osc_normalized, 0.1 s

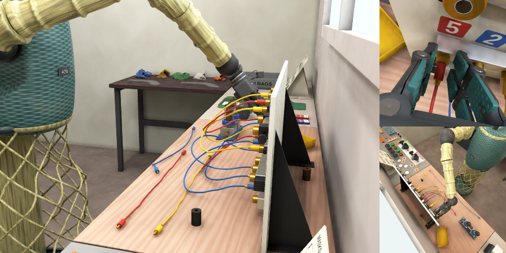R 863 289 189, 65 4 -76, 6 -100 0, 26. Camera 1089 -1113 527, -34 90 -27, 94 35 0

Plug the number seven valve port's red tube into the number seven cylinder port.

[-0.083, 0.003, 0.048, 0.000, 0.000, 0.035, 0.53]
